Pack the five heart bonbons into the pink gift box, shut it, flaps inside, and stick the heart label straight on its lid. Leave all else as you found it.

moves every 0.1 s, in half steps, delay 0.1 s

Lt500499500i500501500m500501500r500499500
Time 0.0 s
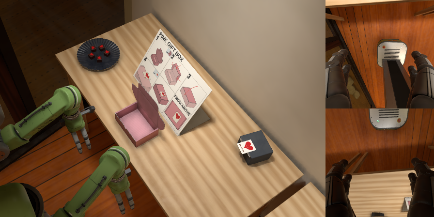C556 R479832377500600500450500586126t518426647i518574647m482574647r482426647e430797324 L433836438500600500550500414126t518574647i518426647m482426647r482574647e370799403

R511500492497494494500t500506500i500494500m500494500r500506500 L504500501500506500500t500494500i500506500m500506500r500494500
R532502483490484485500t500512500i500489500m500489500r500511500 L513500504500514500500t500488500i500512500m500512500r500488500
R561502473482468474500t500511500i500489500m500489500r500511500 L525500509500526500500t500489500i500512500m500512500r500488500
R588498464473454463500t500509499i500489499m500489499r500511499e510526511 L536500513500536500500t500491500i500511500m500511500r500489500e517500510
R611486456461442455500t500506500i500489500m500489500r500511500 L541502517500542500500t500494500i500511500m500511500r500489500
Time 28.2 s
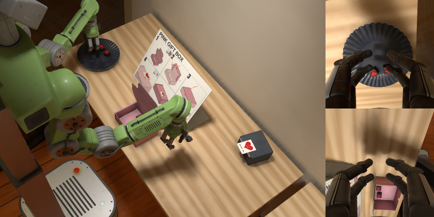C556 R532852443500600500424500435026t518479647i518521647m482521647r482479647e463813417 L427868590493600495460502592030t518523646i518477646m482477647r482523647e398810522

L480498533
L491496511502502502500
hold
hold
hold
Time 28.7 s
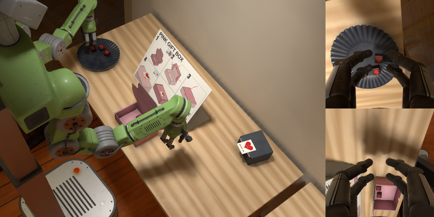C556 R532852443500600500424500435026t518479647i518521647m482521647r482479647e463813417 L424867597492600496462501592030t518523646i518477646m482477647r482523647e398808528

hold
L500500498
hold
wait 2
L499522496t500505500i500495500m500495500r500505500
L499544496
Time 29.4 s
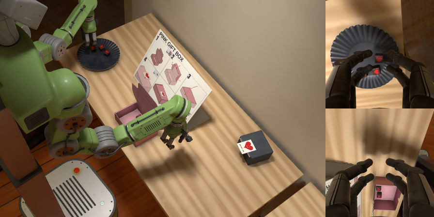C556 R532852443500600500424500435026t518479647i518521647m482521647r482479647e463813417 L424868597492600496462500592030t518523646i518477646m482477647r482523647e398808528

L500556498
L500550500502502500500
L498542498
L500528498
L500514498
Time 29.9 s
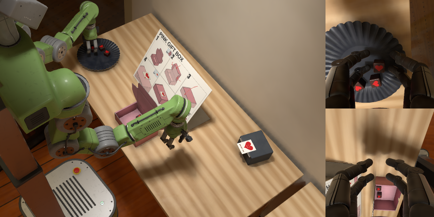C556 R532852443500600500424500435026t518479647i518521647m482521647r482479647e463813417 L424881596491600496462500593040t518528646i518472647m482472647r482528647e398811528

hold
hold
hold
Lt500495500i500505500m500506499r500494499
Lt500490500i500510500m500512499r500489499
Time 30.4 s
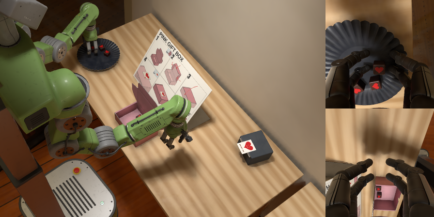C556 R532852443500600500424500435026t518479647i518521647m482521647r482479647e463813417 L424882596491600497462500593040t518528646i518472647m482472647r482528647e398811528

Lt500497499i500505499m500506498r500494498
Lt500487495i500520493m500520493r500480493
Lt500497500i500503500m500499500r500501500
Lt500498501i500502501m500497501
Lt500501503
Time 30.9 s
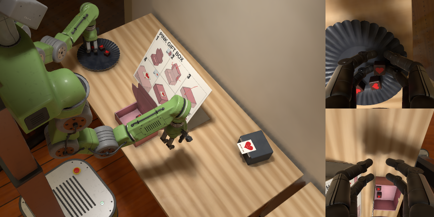C556 R532852443500600500424500435026t518479647i518521647m482521647r482479647e463813417 L424882596491600497462500593016t518517645i518485645m482479646r482521646e398811528

Lt500492497i500513495m500516495r500484495
Lt500479491i500530485m500533485r500467485
Lt500477487i500534480m500538480r500462480
Lt500488494i500518490m500532485r500468485
Lt500509504i500486506m500501501r500499501
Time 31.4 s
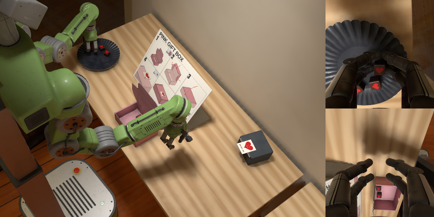C556 R532852443500600500424500435026t518479647i518521647m482521647r482479647e463813417 L424882596491600496462500593000t518508642i518498640m482482645r482517645e398811528

Lt500510504i500485507m500501502r500499502
hold
L497490496i500492502m500504500
L497474496r500496499
L505454489500498500500i500499500m500506499r500495499
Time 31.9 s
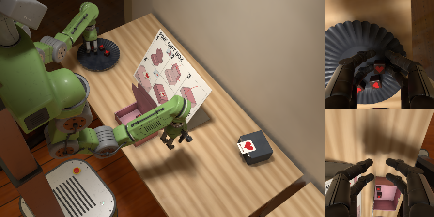C556 R532852443500600500424500435026t518479647i518521647m482521647r482479647e463813417 L424881596491600497462500593018t518517646i518483647m482480648r482520648e398811528

L517432473t500499500i500501500
L531434443500496500500i500501500m500506498r500494498
L548454409500494498500m500507498r500493498e502512439
L559478387499490496500r500493497e498518428
L564490380499490496500r500492497e496516426
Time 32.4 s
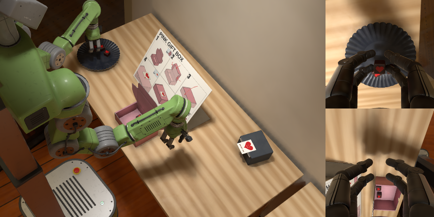C556 R532852443500600500424500435026t518479647i518521647m482521647r482479647e463813417 L432868582493600498459499591017t518516646i518483646m482481648r482519648e398812519

L566494378499490496500m500508497
L566498378499490496500r500492497
L566498378499490496500m500509497r500491497
L566496378499492496500m500509497
L564496378499494496500
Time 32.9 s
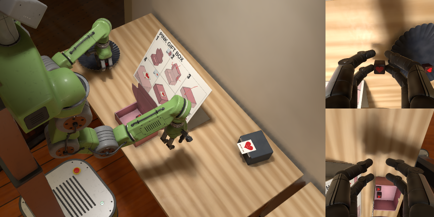C556 R532852443500600500424500435026t518479647i518521647m482521647r482479647e463812417 L449866551496600499451499587017t518516646i518483646m482481648r482519647e396814501

L566496378499494496500m500510496r500490496
L566496378498494498500
L566496378498494498500m500511496r500489496
L564496380499494496500
L563496382499494496500m500511496r500489496e524498481
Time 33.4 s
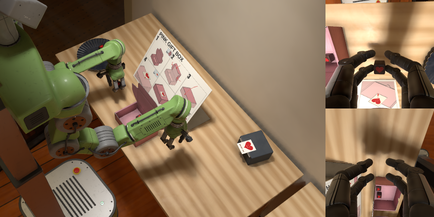C556 R532852443500600500424500435026t518479647i518521647m482521647r482479647e463812417 L466865520497600500446498584017t518516646i518483646m482481647r482519647e396813492

L563496386497496496500r500488496e534496483
L562498391497496496500m500512496e540494482
L560498393r500487496e544488480
L559500397500496498500e547488477
L552500408m500513495e547488477
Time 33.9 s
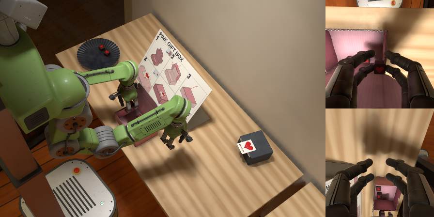C556 R532852443500600500424500435026t518479647i518521647m482521647r482479647e463812417 L482865492499600501444499583017t518516646i518483646m482482647r482519647e404811487

L542500426r500486496e540490480
L527498450e526492486
L511498476m500514495e511496494
Lr500485495e502500500
hold
